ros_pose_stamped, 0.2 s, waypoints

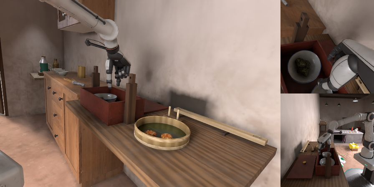R 688 -27 149, -1 0 -100, 98 21 -1, 51, tips 21 17 177, 21 117 178, 8 62 106, -14 58 94, -30 56 85. Base. Camera -16 -585 307, 85 47 -22, 50 -86 8
pose: {position: {x: 0.6875, y: -0.0270, z: 0.1493}, orientation: {x: -0.628, y: -0.778, z: 0.001, w: 0.004}}
gripper: {position: 0.0509}
thumb: {thumb_x: 0.0211, thumb_y: 0.0171, thumb_z: 0.1767}
index: {index_x: 0.0214, index_y: 0.1169, index_z: 0.1779}
middle: {middle_x: 0.0084, middle_y: 0.0616, middle_z: 0.1057}
ring: {ring_x: -0.0137, ring_y: 0.0575, ring_z: 0.0942}
little: {little_x: -0.0300, little_y: 0.0557, little_z: 0.0847}
base: {forward: 0.0000, left: 0.0000, turn_left: 0.000}

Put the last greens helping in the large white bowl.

pose: {position: {x: 0.6869, y: -0.0408, z: 0.1555}, orientation: {x: -0.733, y: -0.680, z: 0.003, w: 0.000}}
gripper: {position: 0.0351}
thumb: {thumb_x: 0.0212, thumb_y: 0.0250, thumb_z: 0.1767}
index: {index_x: 0.0214, index_y: 0.1049, index_z: 0.1779}
middle: {middle_x: 0.0084, middle_y: 0.0616, middle_z: 0.1056}
ring: {ring_x: -0.0138, ring_y: 0.0576, ring_z: 0.0935}
little: {little_x: -0.0304, little_y: 0.0558, little_z: 0.0849}
base: {forward: -0.0001, left: -0.0001, turn_left: 0.000}
